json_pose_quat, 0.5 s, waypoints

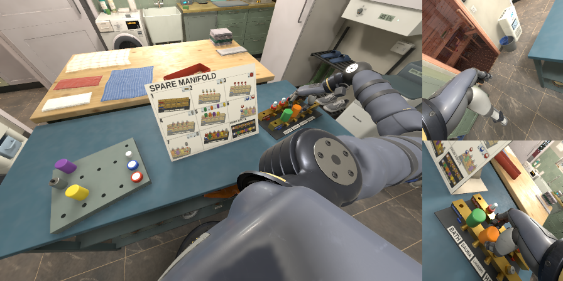R 186 -713 89, 0 0 -100, 99 14 0, 29, tips 15 24 124, 25 68 126, 4 68 125, -10 43 56, -22 42 51. L 297 558 239, 0 0 -100, -88 -48 0, 96, tips 15 12 123, 21 -106 124, 4 -106 125, -13 -107 122, -28 -104 102. Base. Head -45 52. Camera 103 -53 526, 43 -43 -79, -71 -70 0
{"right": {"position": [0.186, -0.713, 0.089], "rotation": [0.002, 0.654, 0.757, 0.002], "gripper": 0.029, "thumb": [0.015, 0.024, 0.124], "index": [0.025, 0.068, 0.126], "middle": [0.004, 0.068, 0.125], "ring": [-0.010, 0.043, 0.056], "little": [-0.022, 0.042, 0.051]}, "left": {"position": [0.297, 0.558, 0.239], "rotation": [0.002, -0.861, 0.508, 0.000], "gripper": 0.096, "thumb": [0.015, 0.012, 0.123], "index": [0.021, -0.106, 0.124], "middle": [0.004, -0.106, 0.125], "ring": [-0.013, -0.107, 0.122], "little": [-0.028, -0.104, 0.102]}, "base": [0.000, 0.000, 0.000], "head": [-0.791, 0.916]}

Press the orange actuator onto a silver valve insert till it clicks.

{"right": {"position": [0.184, -0.713, 0.071], "gripper": 0.014, "thumb": [0.019, 0.064, 0.107], "index": [0.021, 0.046, 0.118], "middle": [0.005, 0.048, 0.117], "ring": [-0.011, 0.042, 0.056]}}
